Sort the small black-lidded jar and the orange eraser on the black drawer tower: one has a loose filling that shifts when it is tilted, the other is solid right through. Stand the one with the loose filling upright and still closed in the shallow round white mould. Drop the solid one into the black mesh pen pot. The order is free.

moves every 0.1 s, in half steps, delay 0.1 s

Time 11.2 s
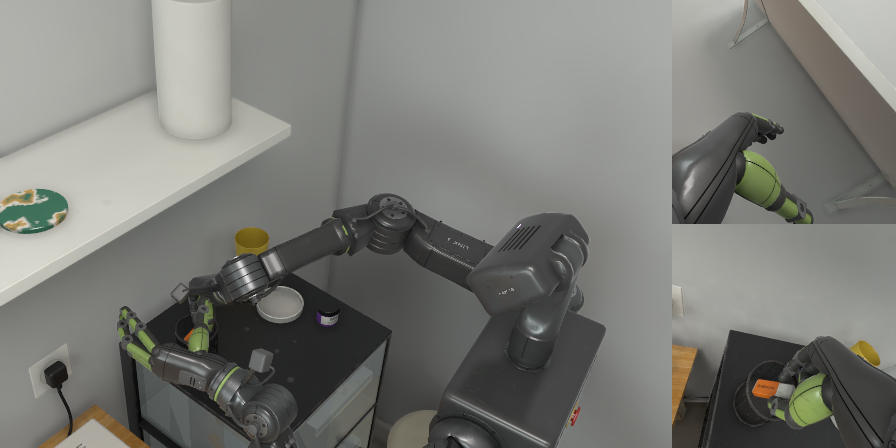C537 R460754505489599494452500588013t517528624i515566625m506545563r490543556l478542551e543705529 L454702461463483591592507538096t515512623i521394624m504394625r487393622l472396602e508783403

Rt499497500i500503500m500499505r500499502l500500503
Rt499497500m500500506r500498506l500499504
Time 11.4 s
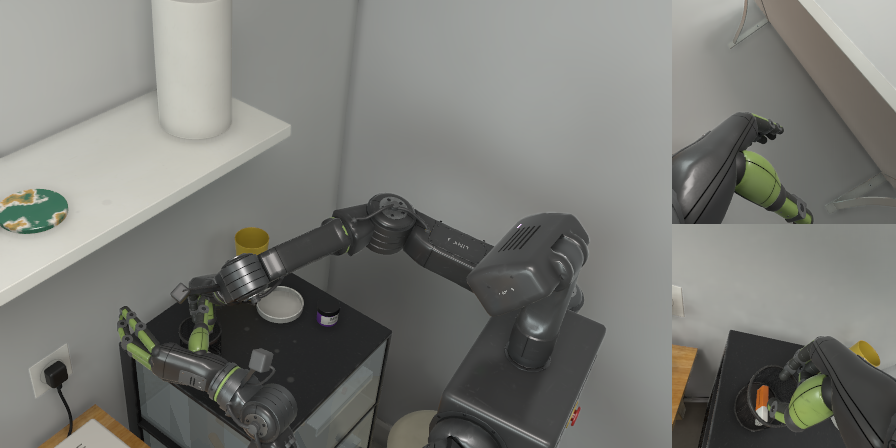C537 R460754505489599494452500588016t517526624i515568625m506545564r490542556l478542551e543705529 L454702461463483591592507538096t515512623i521394624m504394625r487393622l472396602e508783403

Rt499498500i500502500m500500506r500499504l501498506
Rm500500506r500499506l501498503
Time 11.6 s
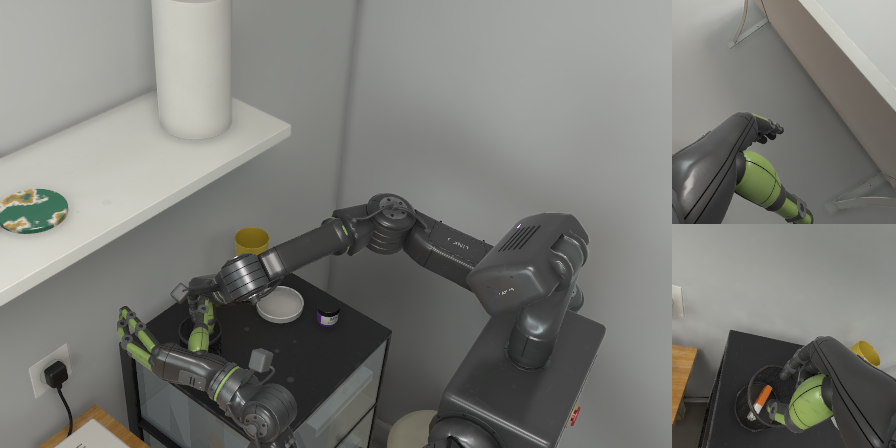C537 R460754505489599494452500588018t516524624i515570625m507544568r490541560l478541554e543705529 L454702461463483591592507538096t515512623i521394624m504394625r487393622l472396602e508783403

Rm500499504r500499505l500500502
Rm500499503r500499503l500500502
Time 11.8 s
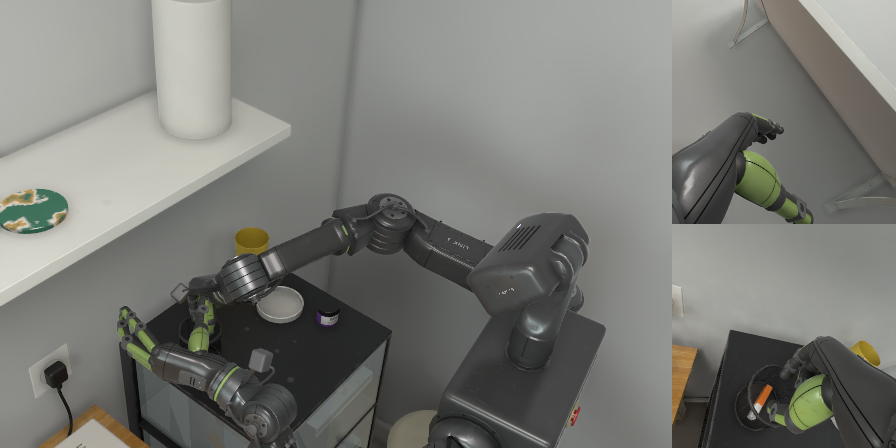C537 R460754505489599494452500588019t516523624i515571625m507544572r490541563l478540557e543705529 L454702461463483591592507538096t515512623i521394624m504394625r487393622l472396602e508783403

Rr500500502
R508488502
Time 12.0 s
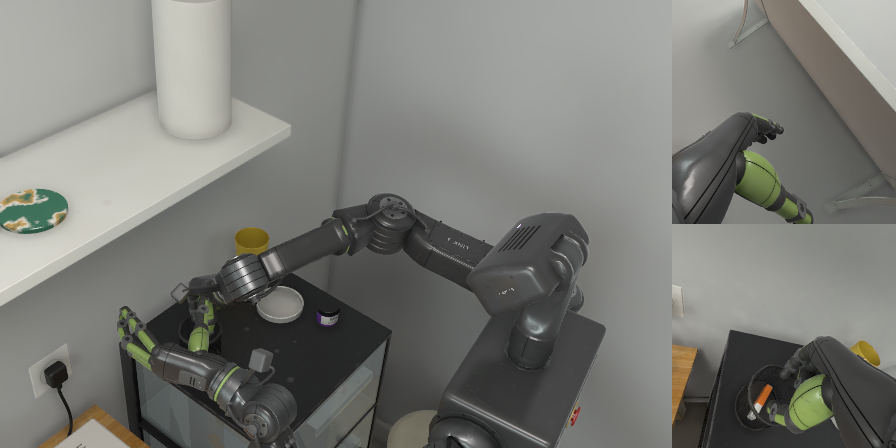C537 R460754505489599494452500588019t516523624i515571625m507543573r490540565l478540558e543705529 L454702461463483591592507538096t515512623i521394624m504394625r487393622l472396602e508783403

R517474506500502500500l501499501
R534466515499508505500t500486500i500513500
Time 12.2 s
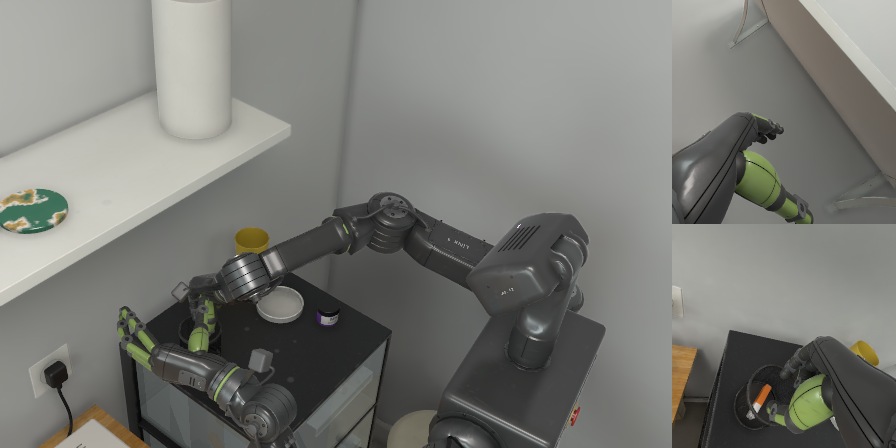C537 R461753505489599494452500588019t516523624i515571625m507543573r490540565l478540559e543705529 L454702461463483591592507538096t515512623i521394624m504394625r487393622l472396602e508783403

R555470523498516513500t499482500i499517500m500500501
R571478530499522517500i500515500
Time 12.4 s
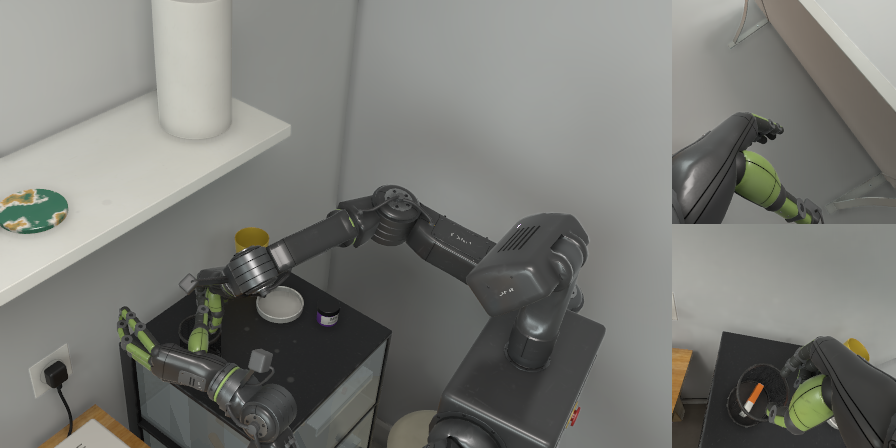C537 R465749507486599494455499589029t516517624i515578625m507543573r490540566l479539559e545702532 L454702461463483591592507538096t515512623i521394624m504394625r487393622l472396602e508783403

R578486533500526519500
R578492533498528520500
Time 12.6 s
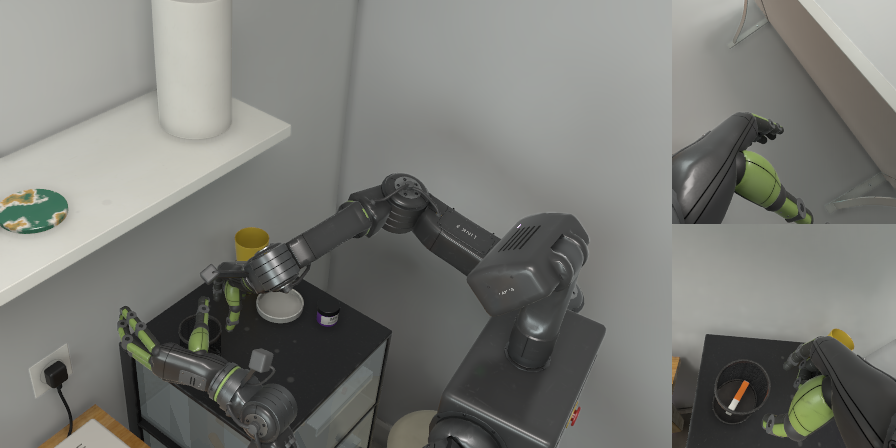C537 R472747510479598495463497593044t515507624i515587625m507543574r490540566l479539559e549700538 L454702461463483592592507538096t515512623i521394624m504394625r487393622l472396602e508783403

R579496532498530520500
R580500534499530522500e538482540
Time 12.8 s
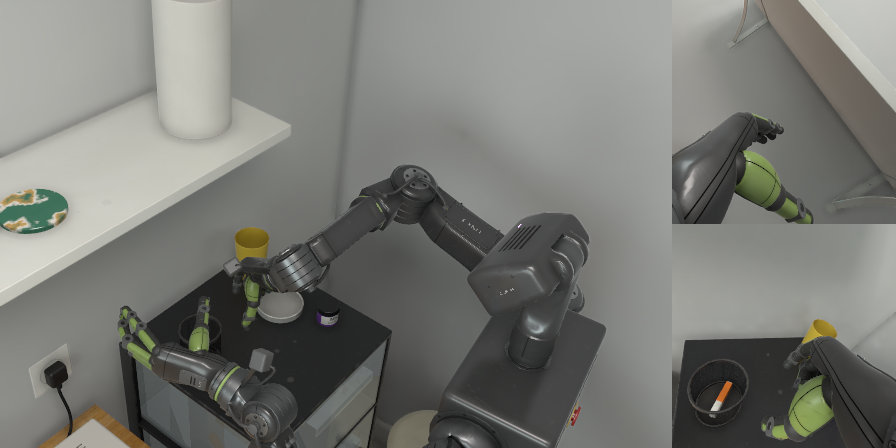C537 R480747514471596497474495596045t515505624i515588625m507543574r490540566l479539559e553699544 L454702461463483591592507538096t515512623i521394624m504394625r487393622l472396602e508783403

R580504534499528522500e543462533
R580508534498528520500e545454525
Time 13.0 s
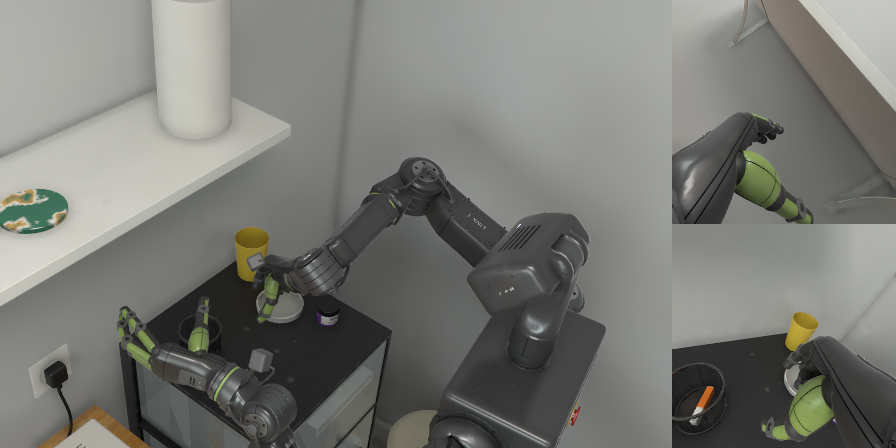C537 R488747517463593501485493599046t515505624i515588625m507543574r490540566l479539559e557698549 L454702461463483591592507538096t515512623i521394624m504394625r487393622l472396602e508783403

R580512534498528520500e542454517
R579514535498528520500e538456510
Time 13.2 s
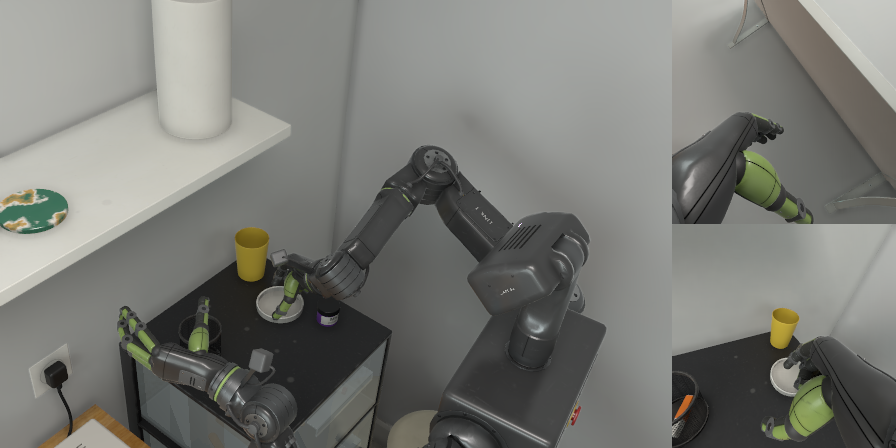C537 R496748521456590504495493600046t515505624i515588625m507543574r490540566l479539559e562693552 L454702461463483591592507538096t515512623i521394624m504394625r487393622l472396602e508783403

R579514535498530520500e535456505
R576518534499530517500e526472505
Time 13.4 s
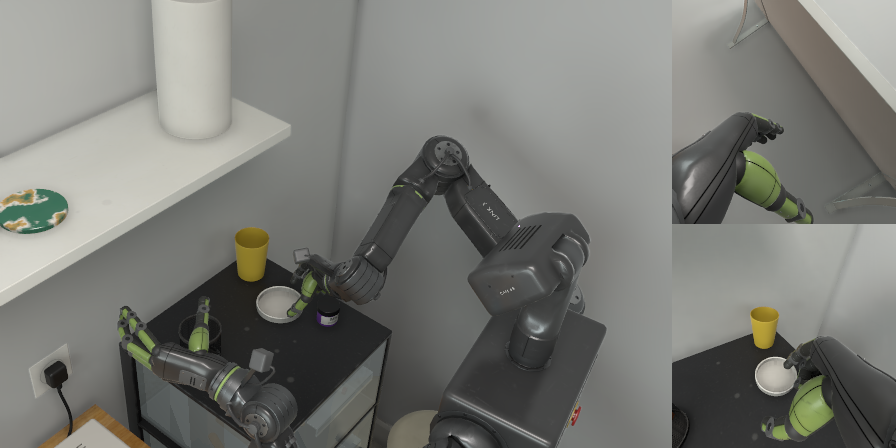C537 R504749525450586509506494600046t515505624i515588625m507543574r490540566l479539559e567688553 L454702461463483591592507538096t515512623i521394624m504394625r487393622l472396602e508783403

R573520533500528519500e523476503
R571524534498528520500e518484503
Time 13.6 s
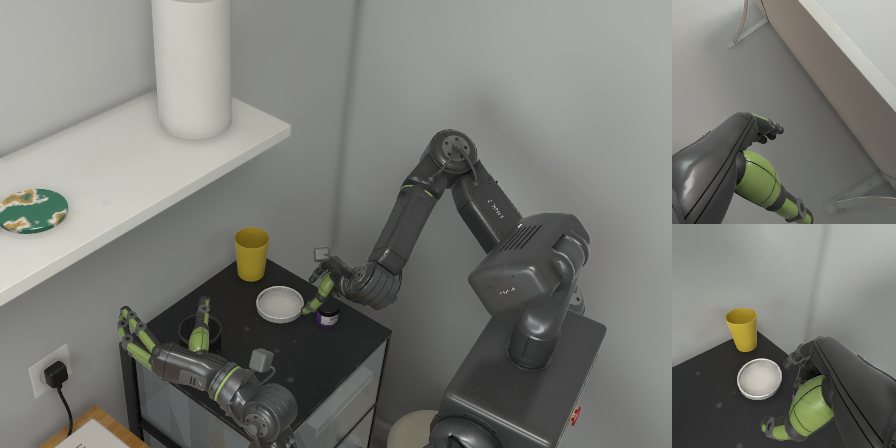C537 R512751529445582514517495598046t515505624i515588625m507543574r490540566l479539559e570685554 L454702461463483591592507538096t515512623i521394624m504394625r487393622l472396602e508783403

R566530533497528518500e511502510
R554530529497524515500
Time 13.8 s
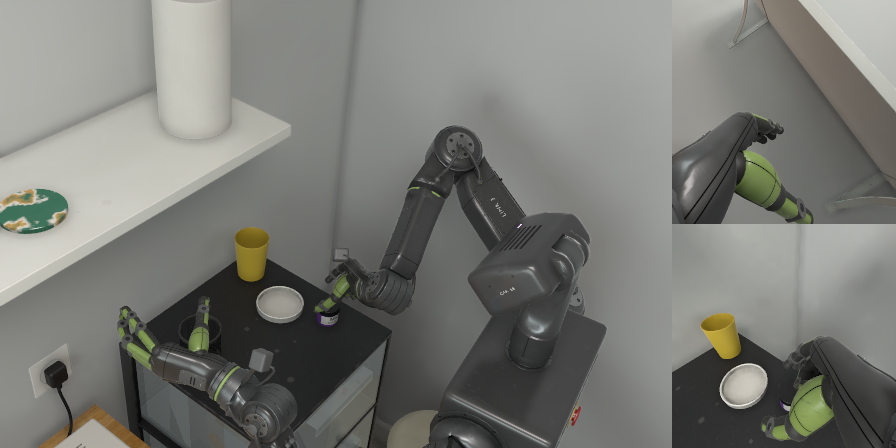C537 R520754532440578519528497596046t515505624i515588625m507543574r490540566l479539559e572683554 L454702461463483591592507538096t515512623i521394624m504394625r487393622l472396602e508783403

R536530521500518512500
R520520514501512509500
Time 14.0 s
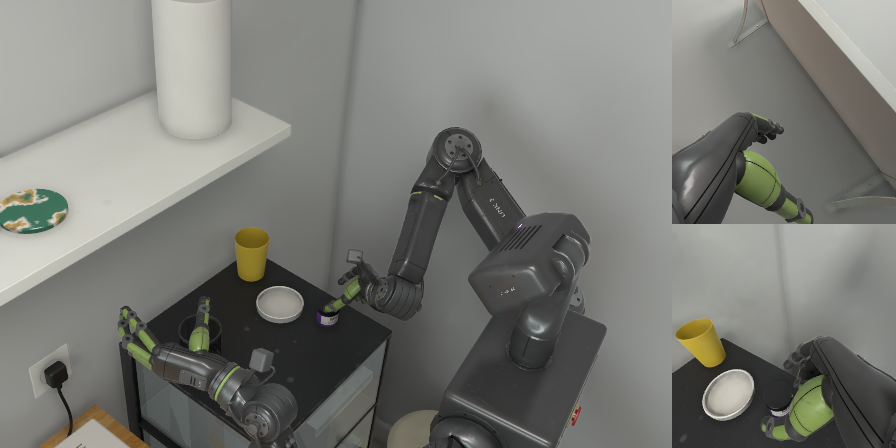C537 R525757535438575524535500594046t515505624i515588625m507543574r490540566l479539559e572684556 L454702461463483591592507538096t515512623i521394624m504394625r487393622l472396602e508783403

R509510504
R504500500
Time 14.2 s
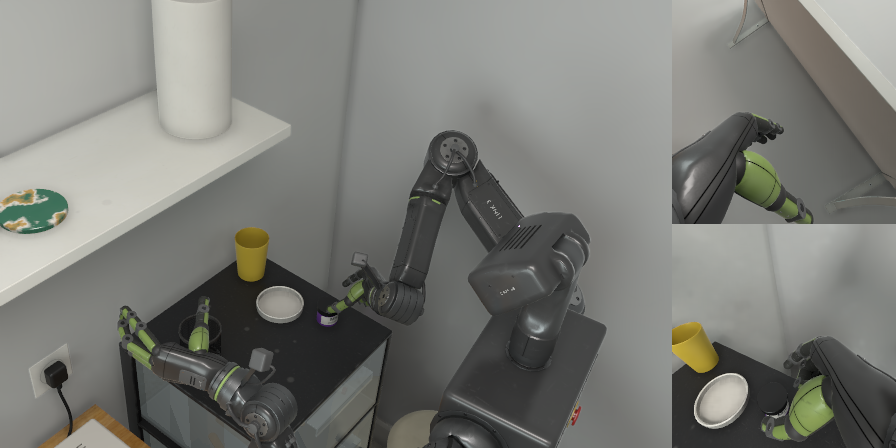C537 R526760537437573526539500592046t515505624i515588625m507543574r490540566l479539559e572687557 L454702461463484591592507538096t515512623i521394624m504394625r487393622l472396602e508783403

hold
hold
R495514503
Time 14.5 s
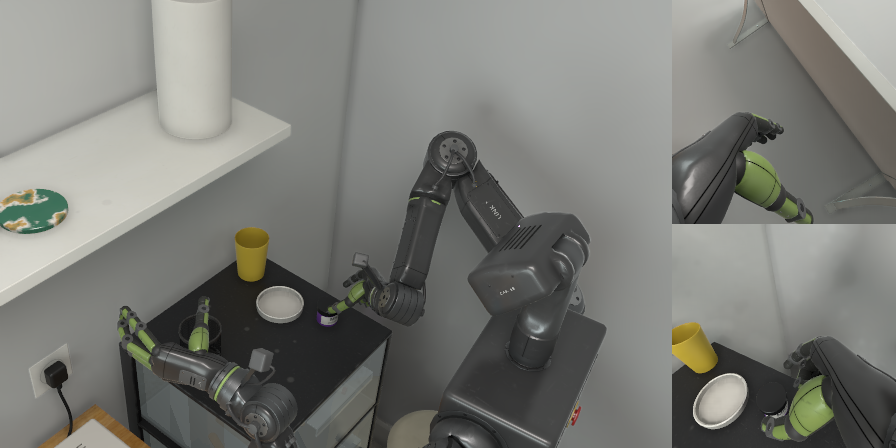C537 R526760537437573526539500592046t515505624i515588625m507543574r490540566l479539559e571687557 L454702461463483591592507538096t515512623i521394624m504394625r487393622l472396602e508783403

R487532505t501502500i500498500
R483546507t500507501i500493501m500500499
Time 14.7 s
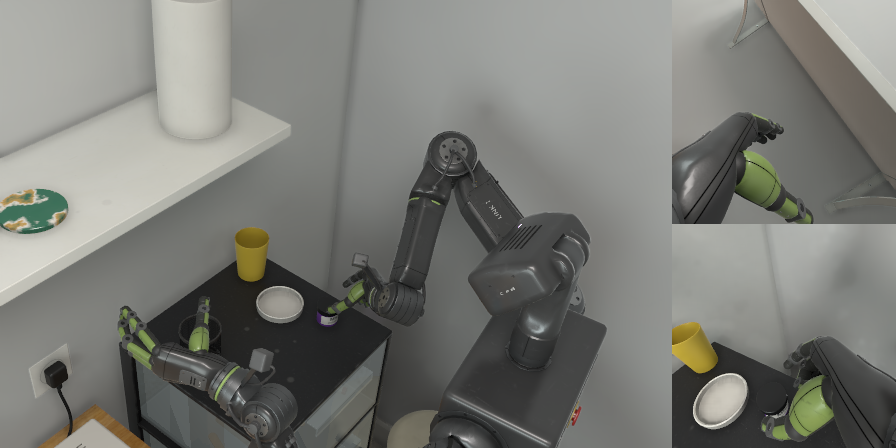C537 R526761537437573526539500592046t515505624i515588625m507543574r490540566l479539559e571688557 L454702461463483591592507538096t515512623i521394624m504394625r487393622l472396602e508783403

R484548505t500505500i500495500m500501500
R489540504t500507500i500493500m500500499
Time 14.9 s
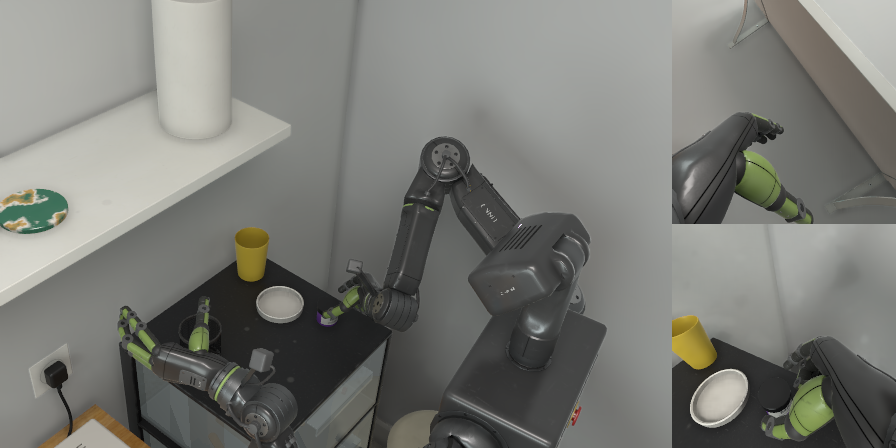C537 R524766538437573526539500592042t515507624i515586625m507543574r490540566l479539559e568691557 L454702461463483591592507538096t515512623i521394624m504394625r487393622l472396602e508783403

R495528503502498499500t500499500i499500500m500500501
Rt500499500i500501500
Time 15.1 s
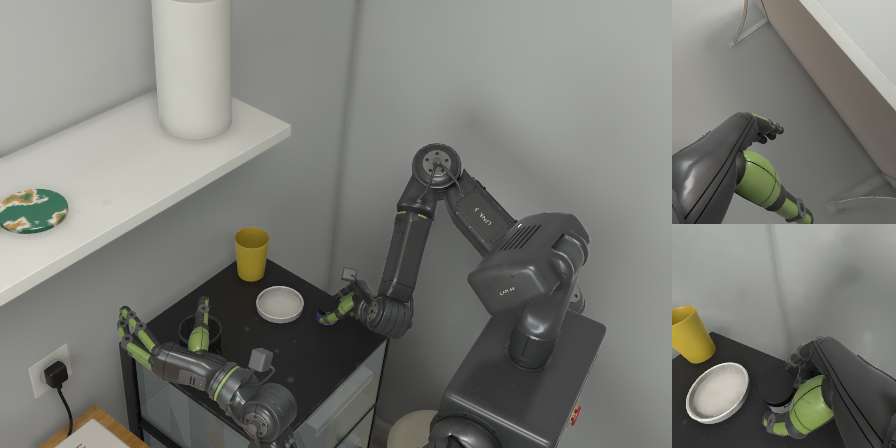C537 R522771538437573526539500592037t515511624i515582625m507544574r490540566l479539559e566695556 L454702461463484591592507538096t515512623i521394624m504394625r487393622l472396602e508783403

R502502499500500500500
hold
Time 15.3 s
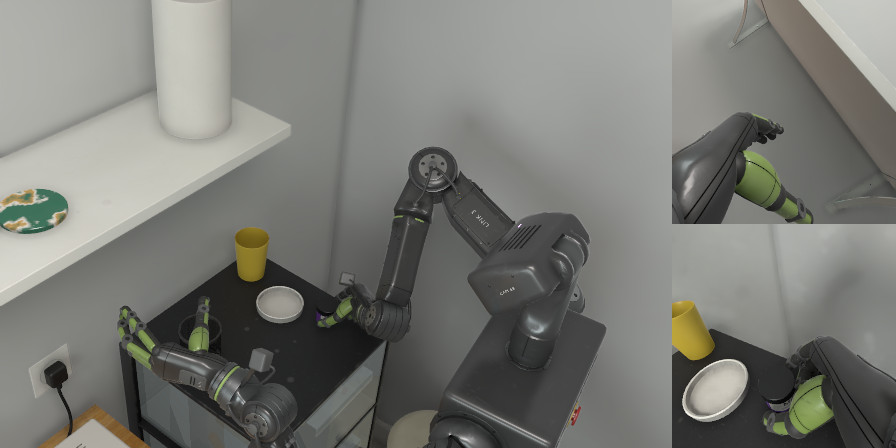C537 R522772538437573526538499592037t515511624i515582626m507543574r490540566l479539559e565696556 L454702461463483591592507538096t515512623i521394624m504394625r487393622l472396602e508783403

Rt500512500i500488500
hold
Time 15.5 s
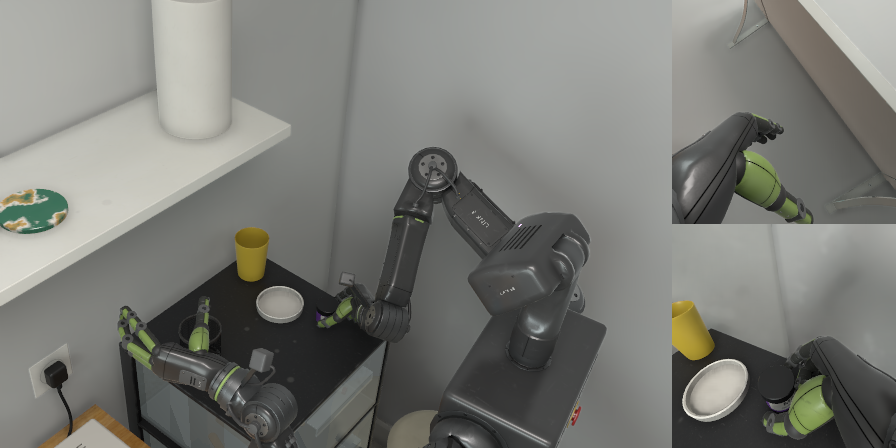C537 R522773538437573527539500592037t515511624i515583625m507543575r490540566l479539559e565696556 L454702461463483591592507538096t515512623i521394624m504394625r487393622l472396602e508783403

Rt500511500i500489500
Rt500502500i500498500m500500499
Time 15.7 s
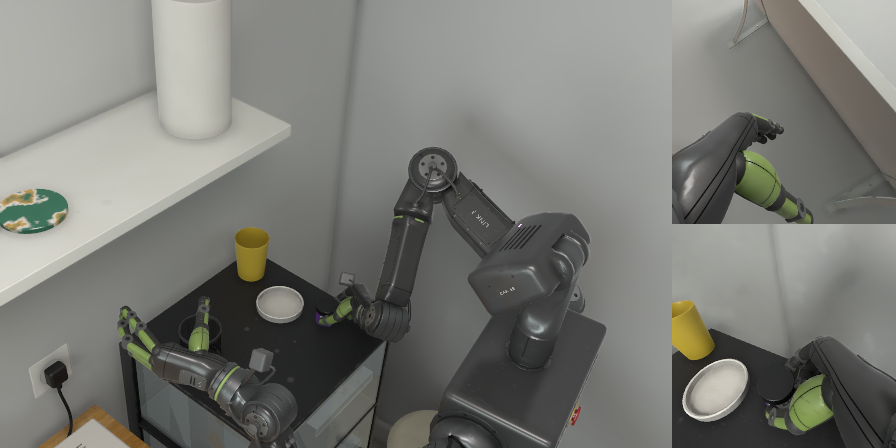C537 R522773538437573527539500592025t515519624i515574626m507543575r490540566l479539559e565696556 L454702461463483591592507538096t515512623i521394624m504394625r487393622l472396602e508783403

Rt501507499i501492498m500500497r500500498l500500498
Rt501514497i502485496r500500497
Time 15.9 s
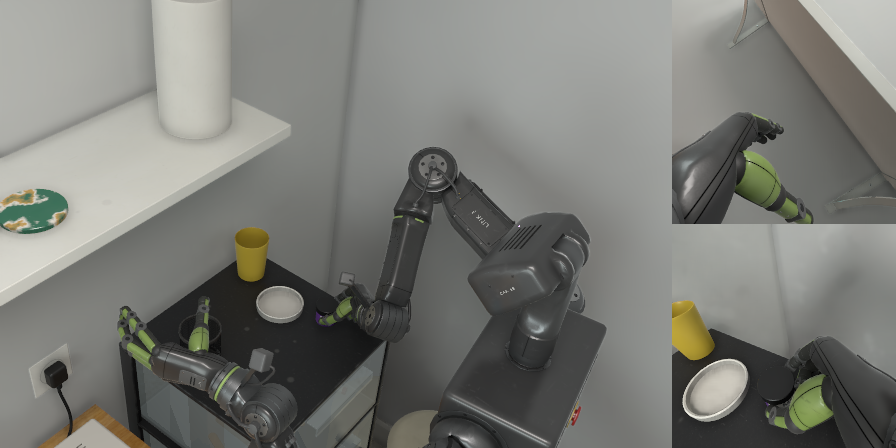C537 R522772538437573527539500592025t515519625i515574626m507543574r490540566l479539559e565696556 L454702461463483591592507538096t515512623i521394624m504394625r487393622l472396602e508783403

R501490502t501516496i502484496m500500497l501500497
R498476501t501518496i502483496m500500497r500500497
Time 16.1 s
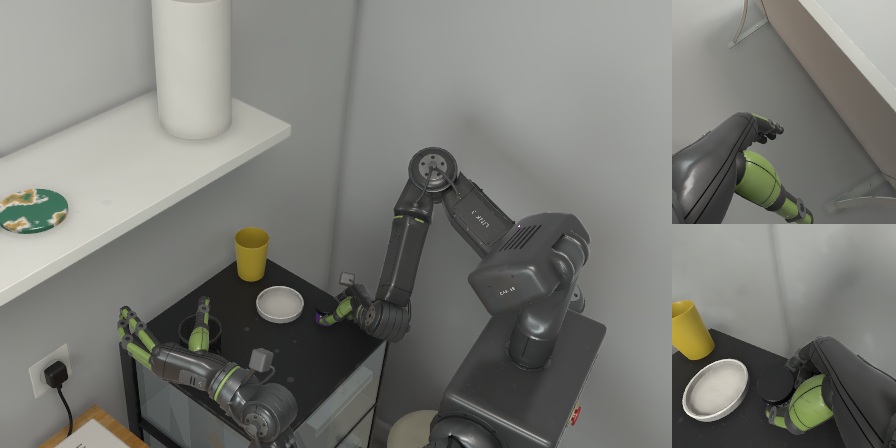C537 R522772538437573527539500592023t515520624i515572625m507543572r490540564l479539558e565696556 L454702461463483591592507538096t515512623i521394624m504394625r487393622l472396602e508783403

R496460500m500500497r500500497l501501497
R490452503m500500497
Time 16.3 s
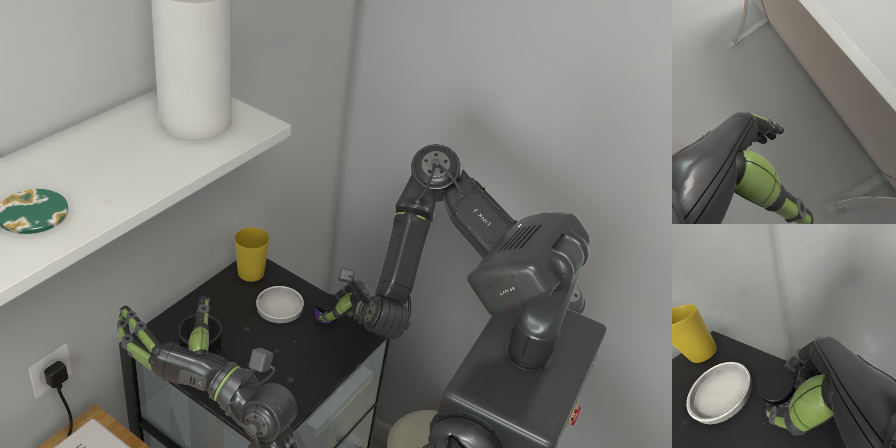C537 R521769539437573526539500592023t515520624i515572625m507543570r490540562l479539556e566694556 L454702461463483591592507538096t515512623i521394624m504394625r487393622l472396602e508783403

R490460503m500500497r500500497l500500498
R495478503m500500497l500500498
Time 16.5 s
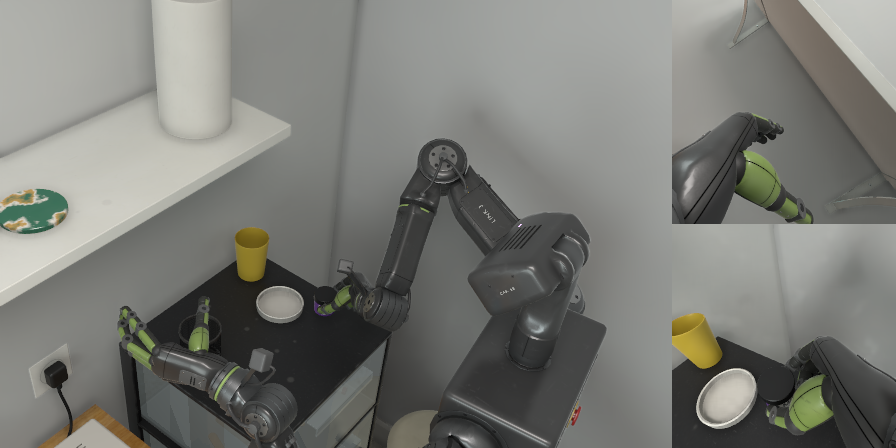C537 R520764539437573526539500592023t515520624i515572625m507543568r490540560l479540554e568691557 L454702461463483591592507538096t515512623i521394624m504394625r487393622l472396602e508783403

Rm500500497r500501497l500500498
R502498499
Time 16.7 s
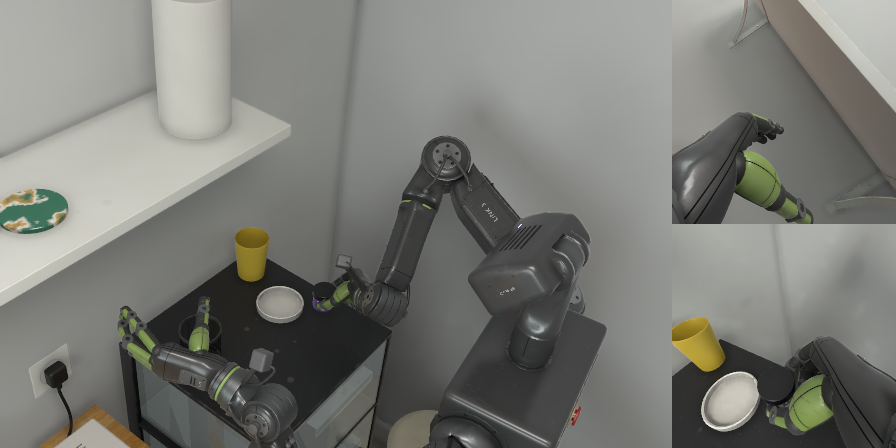C537 R519763539437573527539500592023t515520624i515572625m507543566r490540559l479540553e569690557 L454702461463483591592507538096t515512623i521394624m504394625r487393622l472396602e508783403

Rm500501498l500501499
R492496502m500501498r499501499l500501499
R473494509500502500500
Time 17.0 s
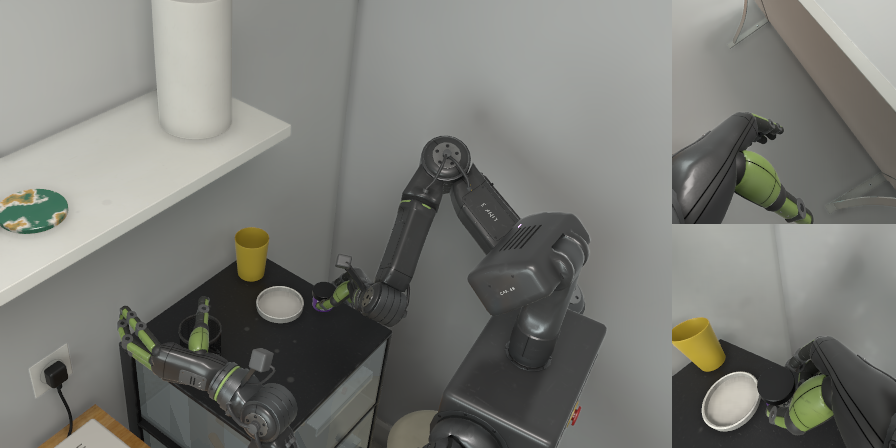C537 R519763539437573526539500592023t515520624i515572625m507544565r490541557l479540552e569690557 L454702461463483591592507538096t515512623i521394624m504394625r487393622l472396602e508783403

R453490514
R437490516500502500500m500501499r500501499l500501499e486498488
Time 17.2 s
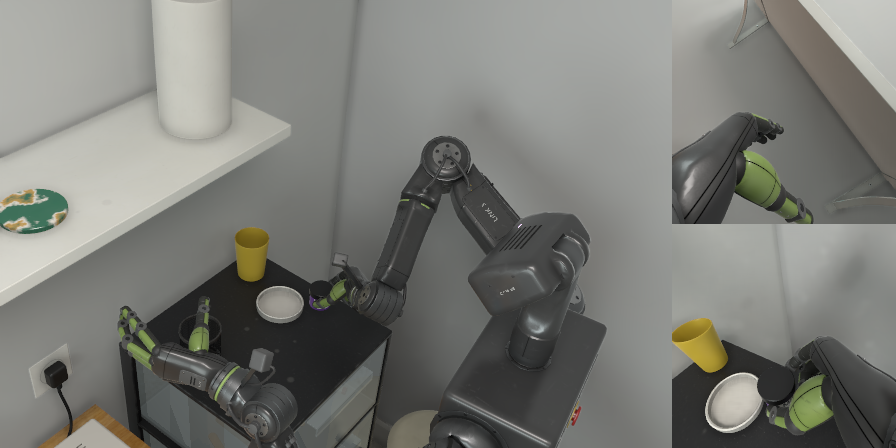C537 R516762540437573527539500592023t515520624i515572625m507544563r490542557l478541552e569690556 L454702461463483591592507538096t515512623i521394624m504394625r487393622l472396602e508783403

R430500518500504500500e476506484
R432518519500504500500e469520483
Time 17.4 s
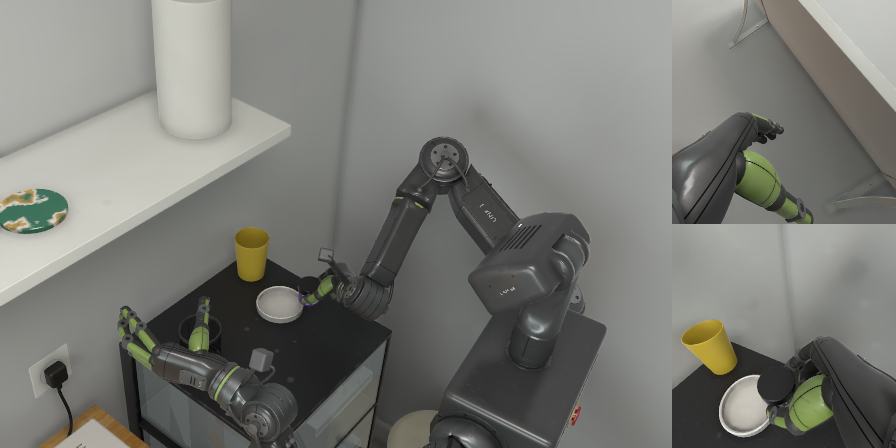C537 R510762542438573527540500592023t515520624i515572625m507545563r490542557l478541551e568690555 L454702461463483591592507538096t515512623i521394624m504394625r487393622l472396602e508783403

R446534515499504503500
R470542508
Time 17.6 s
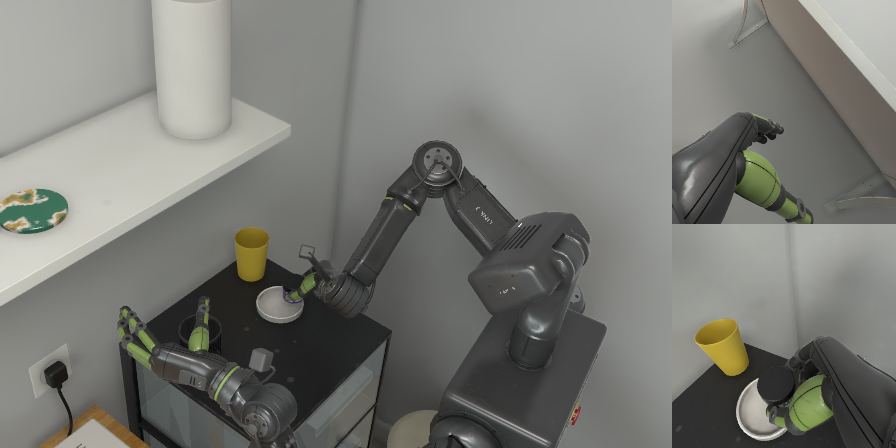C537 R502764544439574528542500591024t515520624i515572625m507545562r490542556l478542551e564692553 L454702461463483591592507538096t515512623i521394624m504394625r487393622l472396602e508783403

R489538504
R499528503500500500500
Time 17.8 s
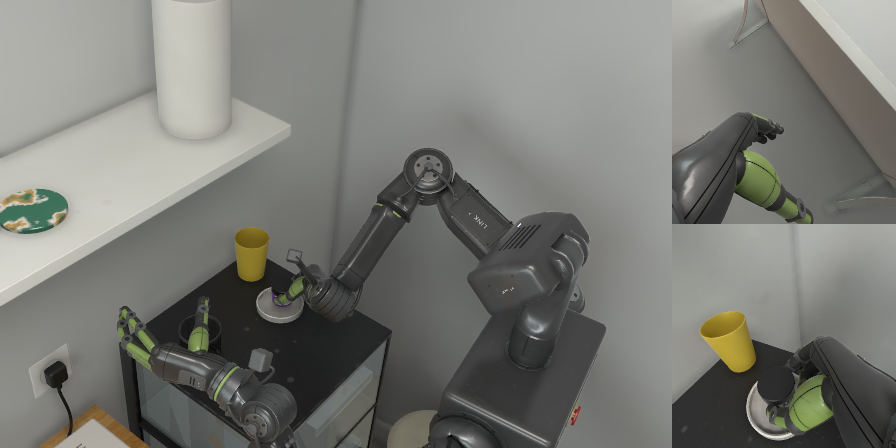C537 R498768545438573529543500590024t515520624i515572625m507545562r490542556l478542551e561695552 L454702461463483591592507538096t515512623i521394624m504394625r487393622l472396602e508783403

R503516501
hold
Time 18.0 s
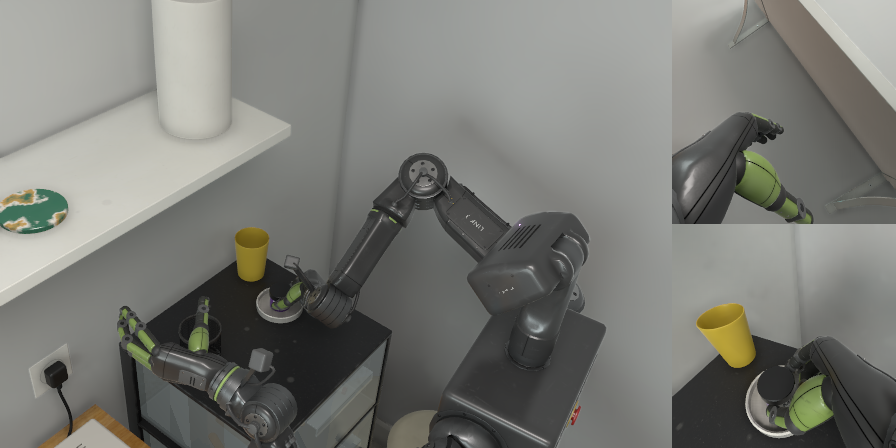C537 R497772546438573529543500590024t515520624i515572625m507545562r490542556l478542551e560697552 L454702461463483591592507538096t515512623i521394624m504394625r487393622l472396602e508783403

hold
hold
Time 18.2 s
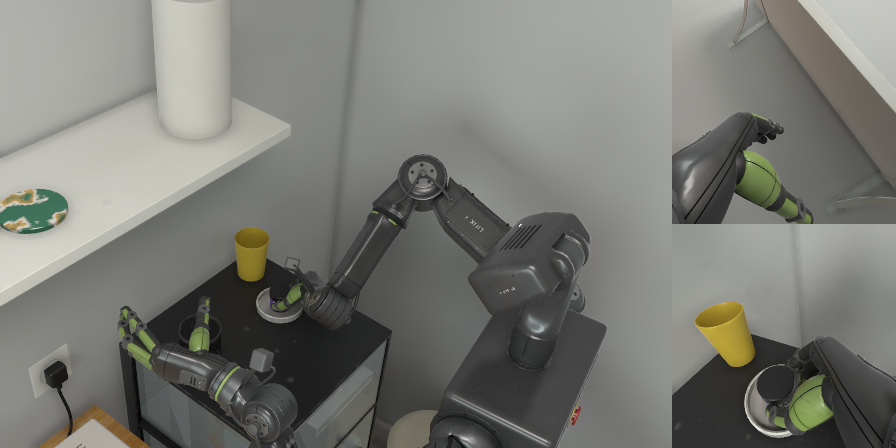C537 R497772545438573529543500590024t516520624i516572625m507545562r490542556l478542551e560698552 L454702461463483591592507538096t515512623i521394624m504394625r487393622l472396602e508783403

Rt500509499i500491499
Rt499500500i500499500
Rt500498500i500502500
Rt500496500i500504500
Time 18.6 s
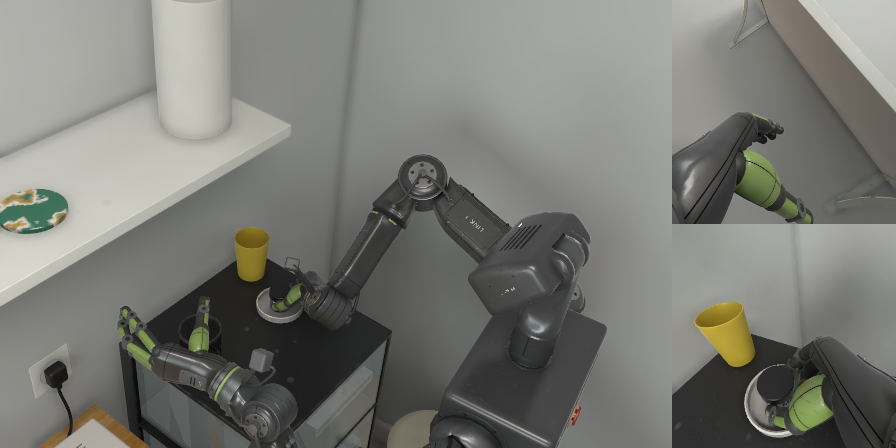C537 R497772545438573529543500590025t516519624i515573625m507545562r490542556l478542551e560698552 L454702461463483591592507538096t515512623i521394624m504394625r487393622l472396602e508783403

Rt500491500i500510500m500499503r500499502l500499501
Rt500491500i500510500m500498507r500497503l501497503
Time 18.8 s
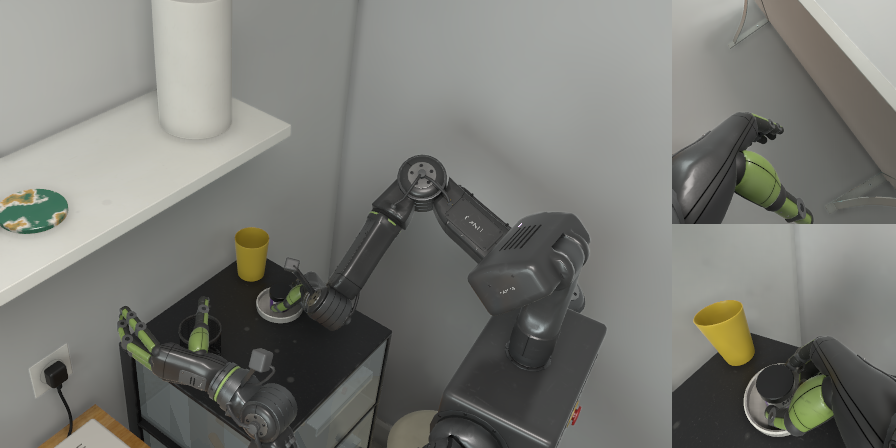C537 R497773545438573529543500591029t516517624i515576625m507545562r490542556l478542551e560698552 L454702461463483591592507538096t515512623i521394624m504394625r487393622l472396602e508783403

Rt500494500i500506500m500498507r500499506l500499504
Rm500499507r500499504l500499503
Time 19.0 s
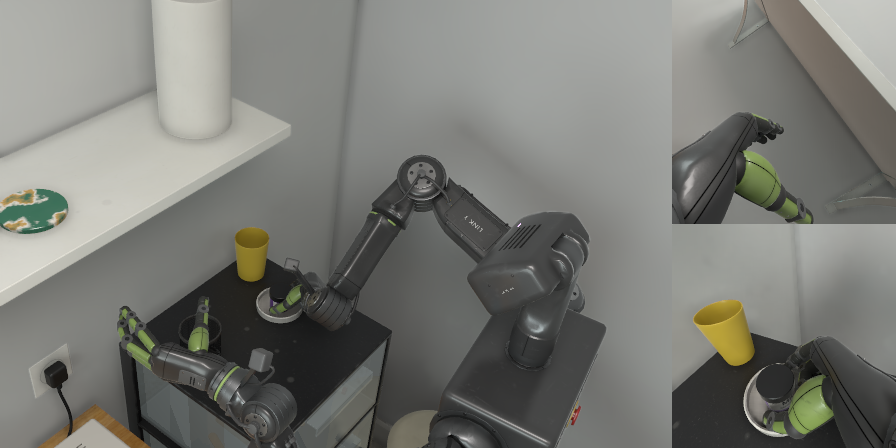C537 R497773545438573529543500590038t516510624i515583625m507544567r490540558l478540553e560698552 L454702461463483591592507538096t515512623i521394624m504394625r487393622l472396602e508783403

Rm500500505r500500503l500501504
Rr500500502l501499504
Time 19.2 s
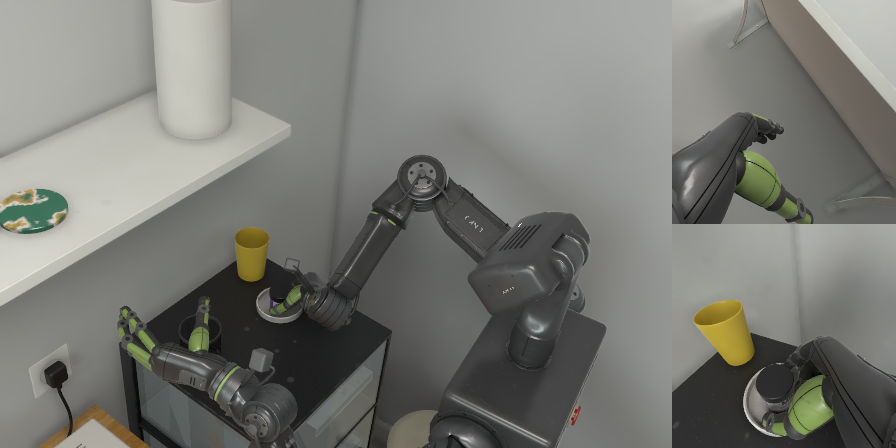C537 R497773545438573529543500590039t516509624i515584625m507543571r490540561l478540555e560698552 L454702461463483591592507538096t515512623i521394624m504394625r487393622l472396602e508783403

R504486500t500498500i500503500m500500502r500500502l501499504
R510464497t499498500r500500502
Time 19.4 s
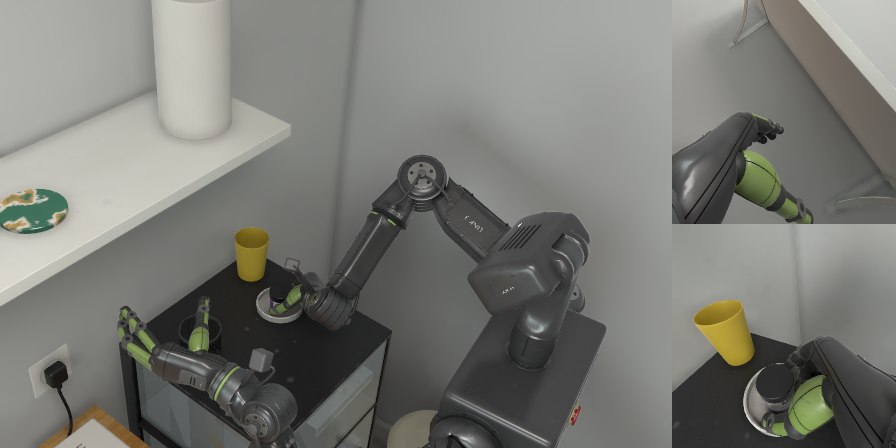C537 R497773545438573529543500590039t516509624i515584625m507543573r490540563l478539558e560698552 L454702461463483591592507538096t515512623i521394624m504394625r487393622l472396602e508783403

R520442491r500500502
R531424486r500500502
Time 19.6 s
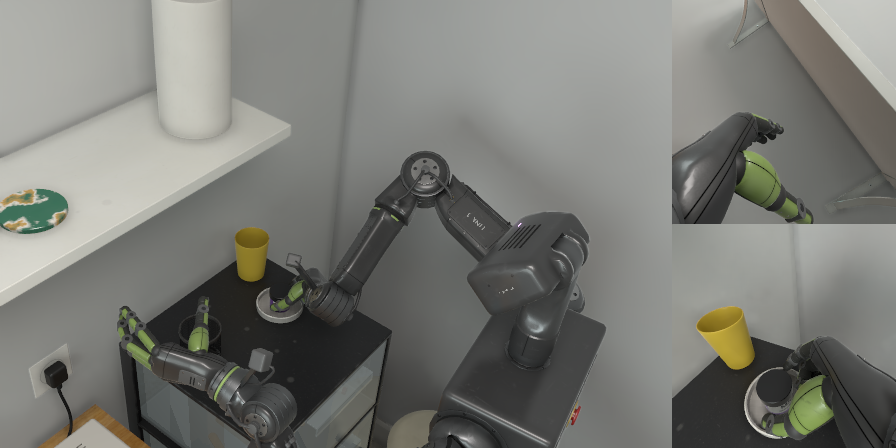C537 R498768545438573529543500590042t515508624i515586625m507543574r490540564l479539559e561696552 L454702461463483591592507538096t515512623i521394624m504394625r487393622l472396602e508783403

R546420480t500495500i500505500
R561428473t500495500
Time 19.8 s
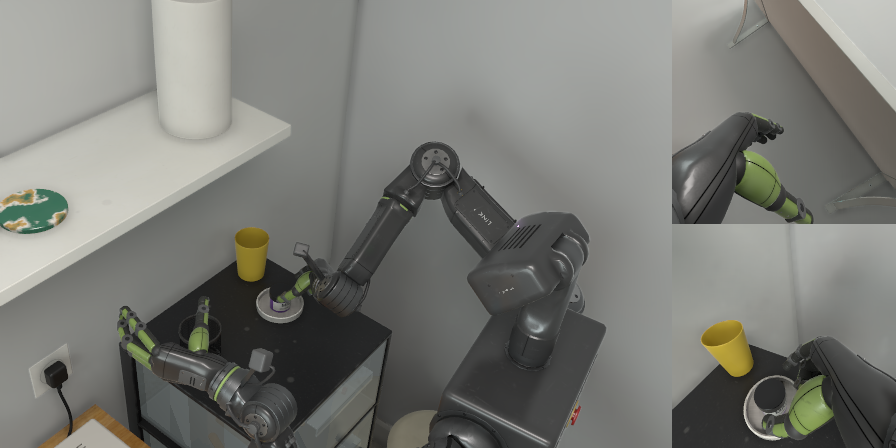C537 R502759543438573529542500591042t515507624i515586625m507543574r490540565l479539559e564691553 L454702461463483591592507538096t515512623i521394624m504394625r487393622l472396602e508783403

R561442473
R550454478e527458491
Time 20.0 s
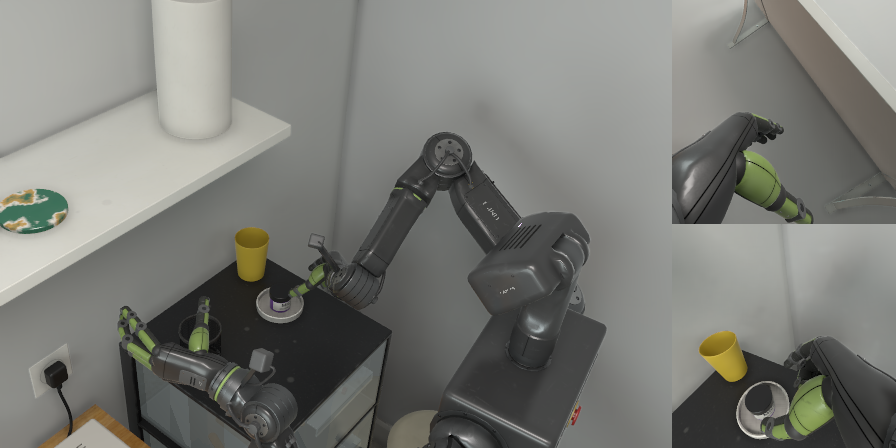C537 R509752540438573529542500591048t515504624i515590625m507543574r490540566l479539559e568686554 L454702461463483591592507538096t515512623i521394624m504394625r487393622l472396602e508783403

R533470485e518462487
R515486494e508480490
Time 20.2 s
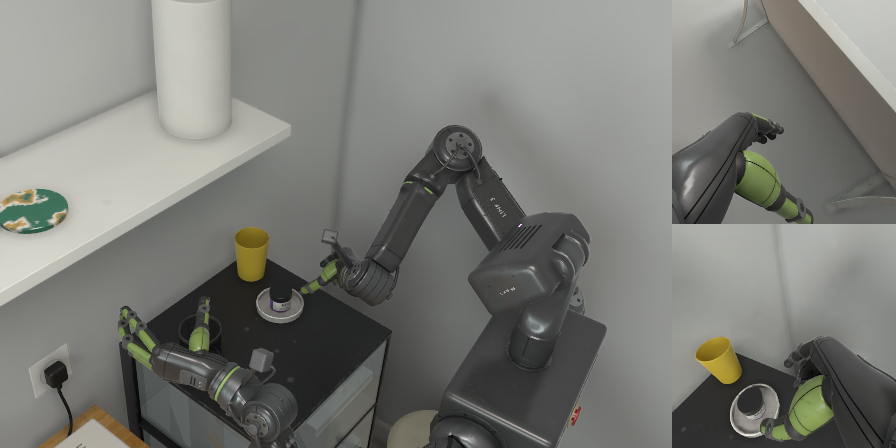C537 R513748538438573529542500591049t515503624i515591625m507543574r490540566l479539559e571682553 L454702461463483591592507538096t515512623i521394624m504394625r487393622l472396602e508783403

Re501496497
hold
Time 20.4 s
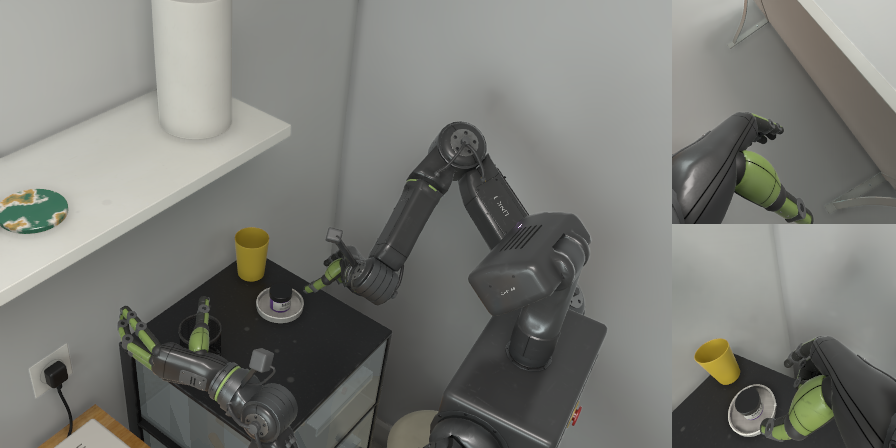C537 R514747537438573529543500591049t515503624i515591625m507543574r490540566l479539559e573679552 L454702461463483591592507538096t515512623i521394624m504394625r487393622l472396602e508783403

hold
hold
